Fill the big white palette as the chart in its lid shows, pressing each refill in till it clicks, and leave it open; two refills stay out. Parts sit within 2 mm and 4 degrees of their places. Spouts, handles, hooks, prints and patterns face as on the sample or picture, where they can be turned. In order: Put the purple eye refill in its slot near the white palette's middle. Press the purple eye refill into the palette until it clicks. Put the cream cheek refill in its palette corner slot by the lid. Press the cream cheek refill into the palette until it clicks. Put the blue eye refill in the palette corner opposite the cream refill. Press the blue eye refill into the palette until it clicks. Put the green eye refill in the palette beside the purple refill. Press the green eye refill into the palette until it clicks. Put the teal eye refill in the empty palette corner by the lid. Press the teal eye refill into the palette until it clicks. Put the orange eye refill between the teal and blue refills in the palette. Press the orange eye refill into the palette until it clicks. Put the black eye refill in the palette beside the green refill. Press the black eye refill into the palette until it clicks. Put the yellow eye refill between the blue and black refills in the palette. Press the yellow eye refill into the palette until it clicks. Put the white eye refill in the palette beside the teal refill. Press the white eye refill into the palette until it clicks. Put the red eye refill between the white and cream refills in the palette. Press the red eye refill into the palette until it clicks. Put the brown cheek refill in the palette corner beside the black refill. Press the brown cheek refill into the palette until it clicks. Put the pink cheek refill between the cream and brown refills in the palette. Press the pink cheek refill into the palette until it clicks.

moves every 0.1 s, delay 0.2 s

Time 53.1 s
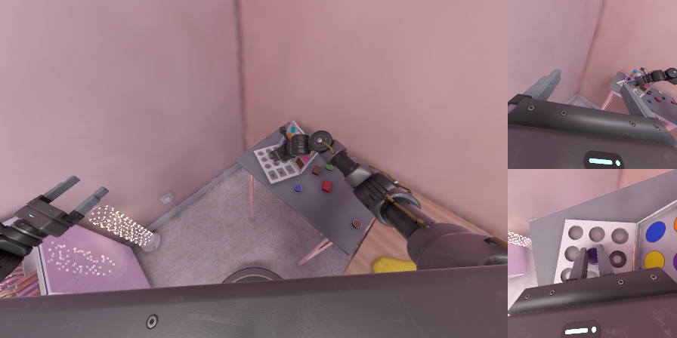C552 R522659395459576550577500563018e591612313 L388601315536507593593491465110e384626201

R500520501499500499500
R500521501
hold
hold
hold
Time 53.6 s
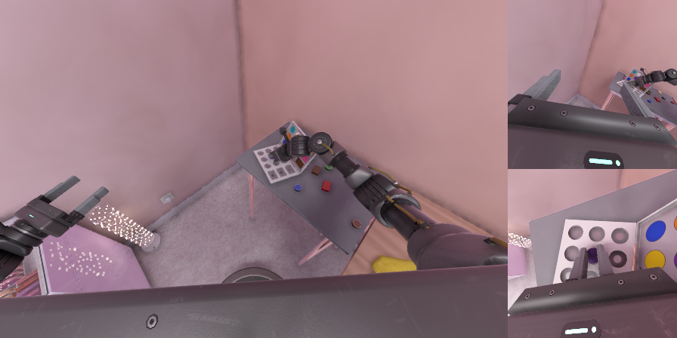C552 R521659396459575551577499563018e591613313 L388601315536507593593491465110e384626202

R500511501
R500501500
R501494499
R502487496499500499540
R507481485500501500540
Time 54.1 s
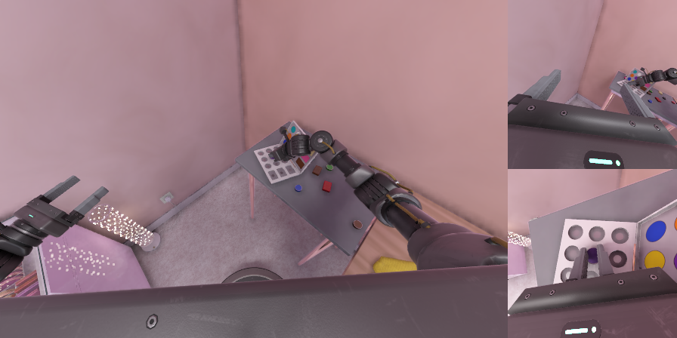C552 R522659393460577549577500563018e591612311 L388601315536507593593491465110e384626199

R513480474500502500540
R519483462500503500529e526508481
R524485455500504500500
R528489451500504500500
R531490451500504500500
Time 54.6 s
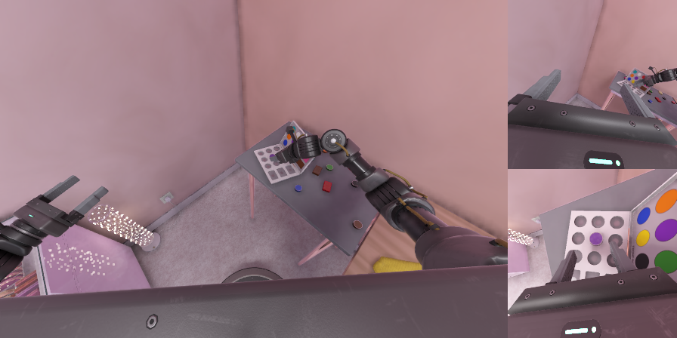C552 R529649379462577551580500560062e602613305 L388601315536507593593491465110e383626200

R536494453500503500500
R541496459500503501500
R549501469
R555504481500502500500
R557507493500501500500e538487459
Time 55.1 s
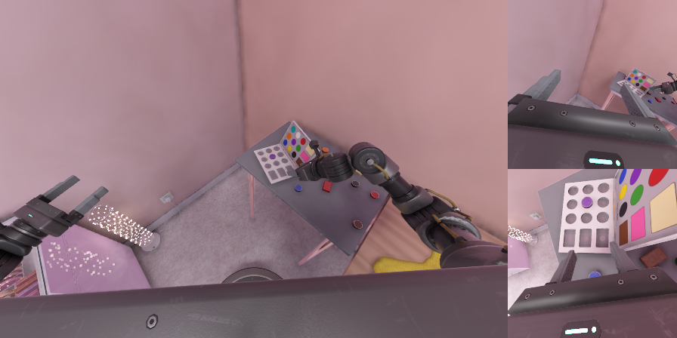C552 R546646359464576554583500555062e619613293 L388601315536507593593491465110e384626200

R557508503500499500500
R557509511
R557508515501498501500
R556507516501498501500
R556506516501498500500
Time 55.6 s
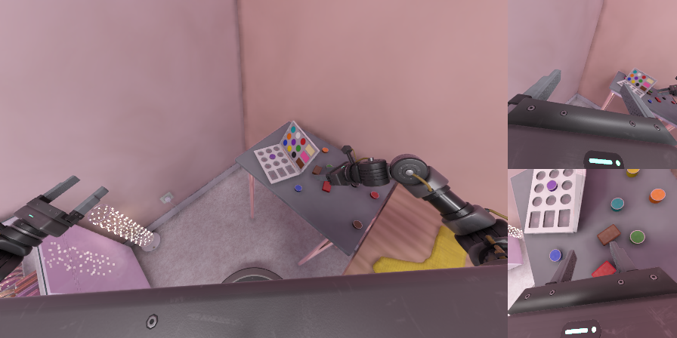C552 R578651360463576554583500556062e639603272 L388601315536507593593491465110e384626200

R556505516500498500500
R556506516500498500500
R556506516500497500500
R555506515500497500500
R548507513500498500500
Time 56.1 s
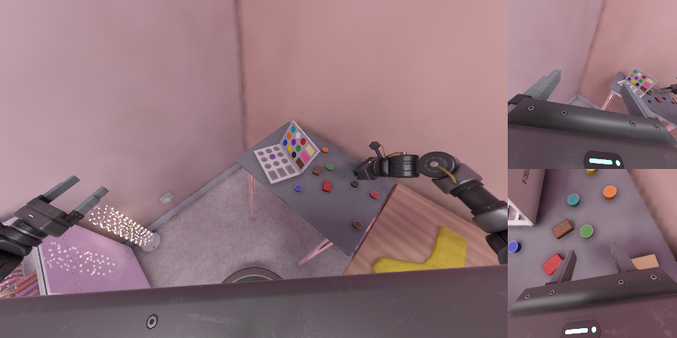C552 R607654368460575553580500560062e645595271 L388601315536507593593491465110e384626200

R537507511501499499500
R526507507500499499500
R516505505
R508503502
hold
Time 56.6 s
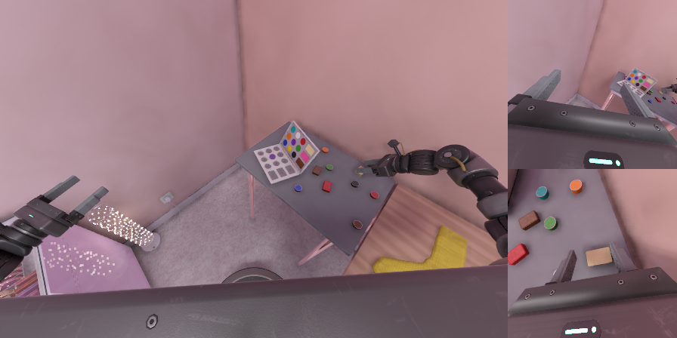C552 R624657373459575552578500562062e643592278 L388601315536507593593491465110e384626200

R501500500500500500500
R500500500
hold
hold
hold
R499507500
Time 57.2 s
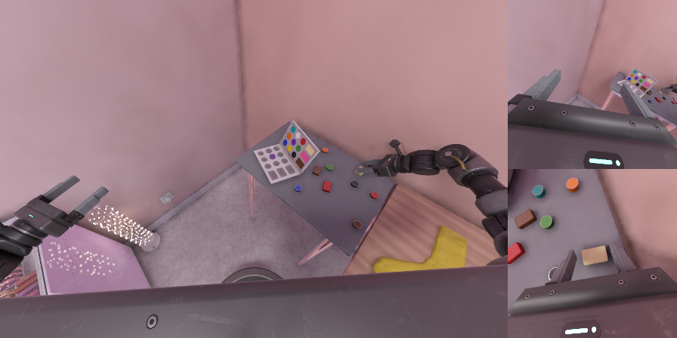C552 R625657373459575551578500562062e643592278 L388601315536507593593491465110e384626200

R499514501
R499514501
R500507501
hold
R500501500
R500500500500500500476
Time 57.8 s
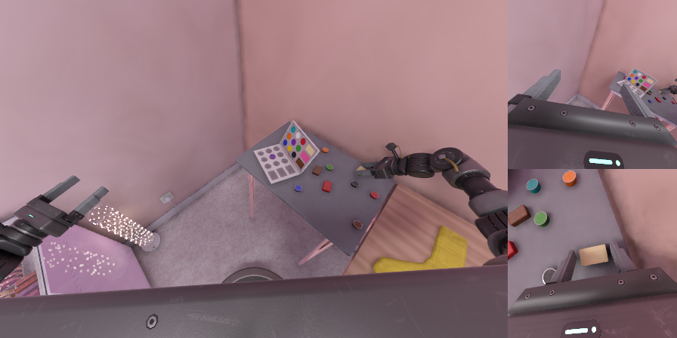C552 R625662373459575551578500562062e642594279 L388601315536507593593491465110e384626200

hold
hold
hold
hold
R499494500
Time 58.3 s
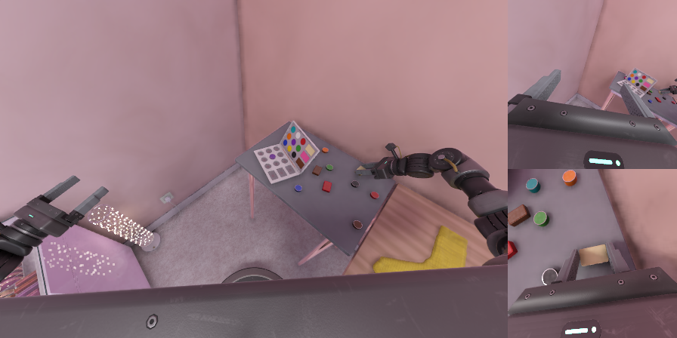C552 R625662374459575551578500562049e642594279 L388601315536507593593491465110e384626200

R497488499500501499500
R491481498499504499500e505499489
R483477496498508499500
R472477493497513498500
R463480491496517498500
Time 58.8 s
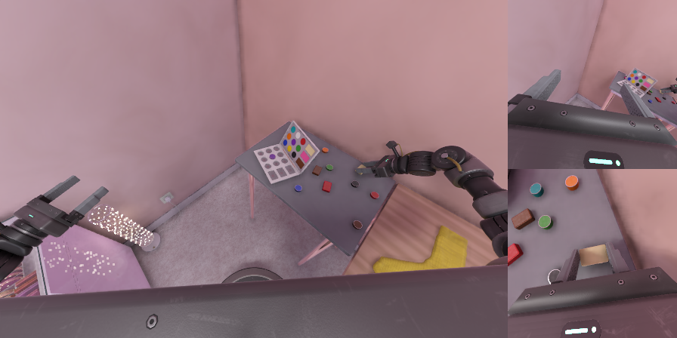C552 R622656373462576552581500559049e644594275 L388601315536507593593491465110e383626200

R457483490496519498500
R455484490495519498500
R452486488495519499500
R451486488495519499500e481507532
R449486486496519500500e478497543
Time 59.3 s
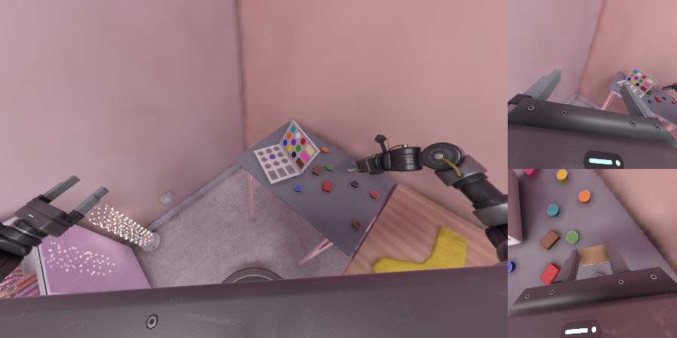C552 R602647368482581555595500532049e642597277 L388601315536507593593491465110e384626200

R449485487497518500500e478483553
R457488489498514500500e481467553
R466491492499511500500e483454550
R472494492499510500500e481446548
R473495492499511500500e472442551
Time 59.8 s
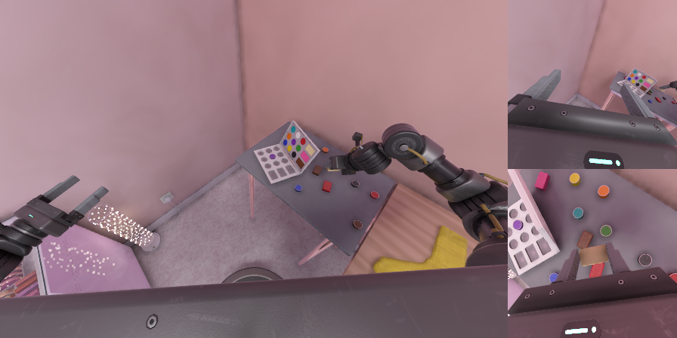C552 R580640362497583555600500505049e634591295 L388601315536507593593491465110e384626200

R472496494499513500500e459442553
R471498495499514500500e446441552
R473499498500516499500e433445548
R475502501501519499500e424455541
R478504504502521499500e423467531
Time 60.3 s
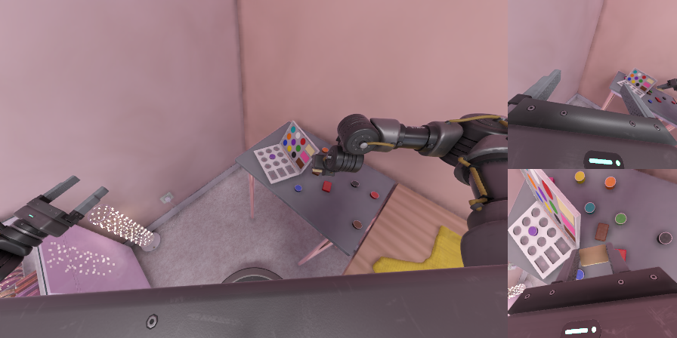C552 R565638359508584554599501485049e617563321 L388601315536507593593491465110e384626200

R480507506502521499500e428480522
R483509507502520499500e437488514
R485511508502520499500e441493509
R487511510502520499500e444495505
R489511511502520498500e447498502
